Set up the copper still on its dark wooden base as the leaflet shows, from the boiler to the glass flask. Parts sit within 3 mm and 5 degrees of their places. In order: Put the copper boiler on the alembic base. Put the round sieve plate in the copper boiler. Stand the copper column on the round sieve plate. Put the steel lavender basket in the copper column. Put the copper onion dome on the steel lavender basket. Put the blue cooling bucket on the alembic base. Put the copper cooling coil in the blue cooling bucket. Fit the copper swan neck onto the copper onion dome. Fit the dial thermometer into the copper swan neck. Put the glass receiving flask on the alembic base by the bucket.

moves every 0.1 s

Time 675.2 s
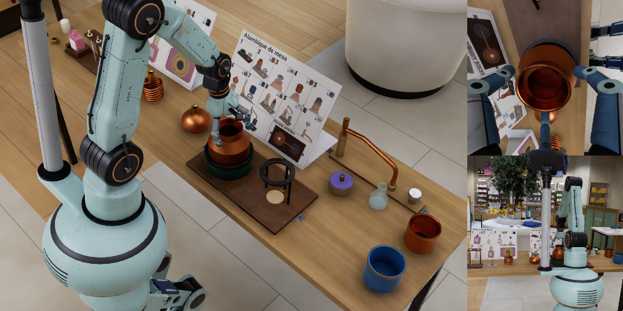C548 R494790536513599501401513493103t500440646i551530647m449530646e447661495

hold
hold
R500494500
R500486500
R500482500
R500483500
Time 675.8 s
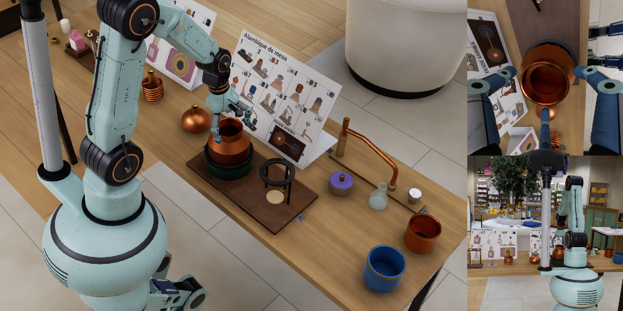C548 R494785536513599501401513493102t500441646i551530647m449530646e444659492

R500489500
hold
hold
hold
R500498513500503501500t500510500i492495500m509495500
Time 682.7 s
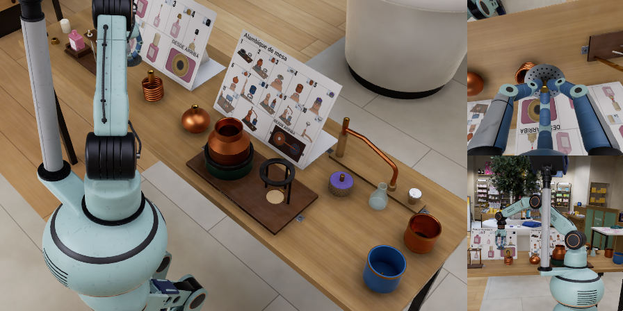C548 R409790627500600500490500600008t500487646i510506646m489506647e422694548

R537474462499523500500t500511494
R540483458499525500500
R541489457499526500500
R542490457499527499500
R543490457499526499500
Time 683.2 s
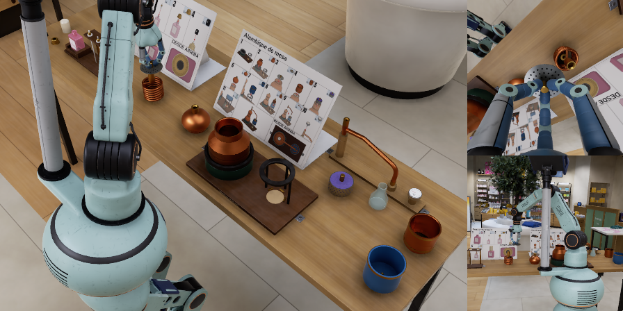C548 R432780603500600500541500591008t500487646i510506646m489506647e433675529

R543491458499526500500
R544491459499526500500
R545491460499526499500
R546491460499525499500
R546491462499524500500
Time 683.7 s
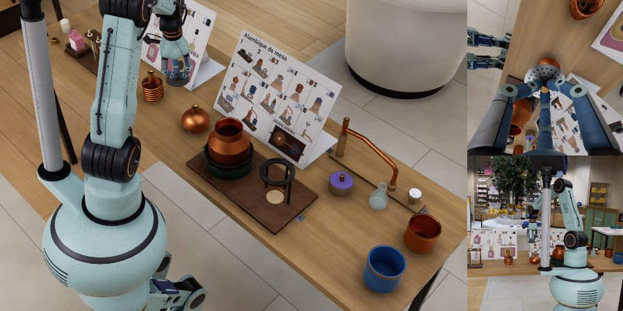C548 R456775581500600499578500562008t500487646i510506646m489506647e441665511

R547491463499525500500
R548491463499525499500
R548491464499524499500
R549491464499525499500
R547494463500525499500
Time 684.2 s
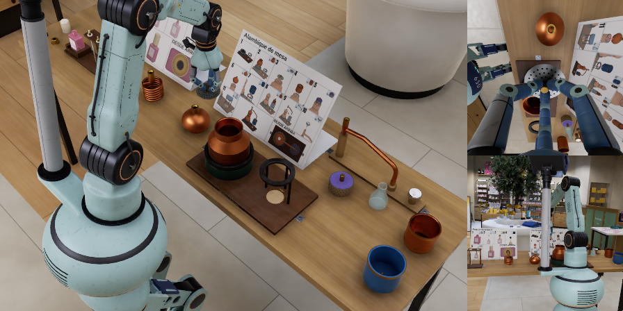C548 R482770561499600499598501520008t500487646i510506646m489506647e444661498

R543500459499525499500t500511495i488492493
R535508456499525499500
R524519456499524499500
R513523463499519499500
R505520473499513499500
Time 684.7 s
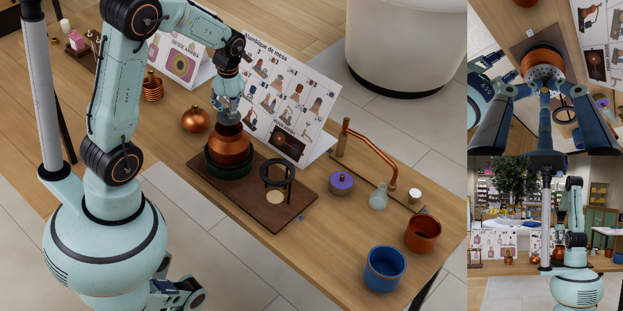C548 R495778539499600499598500479008t500487646i510506646m489506647e446660493

R501513484500508499500
R500506493
Rt500510495i490494494m511491493
Rt500508496i492495495m509493494
hold
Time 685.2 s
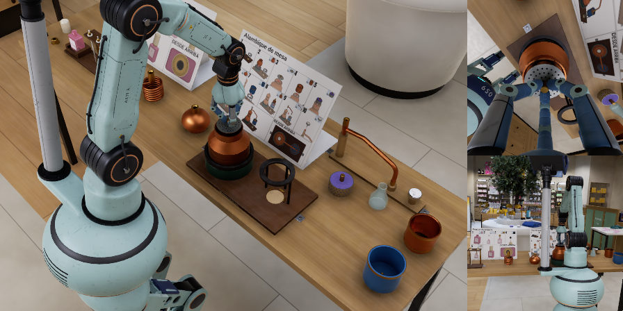C548 R495780536500600499597500474009t500487646i510506646m489506647e446660492

Rm510493494
Ri492495496
hold
hold
hold
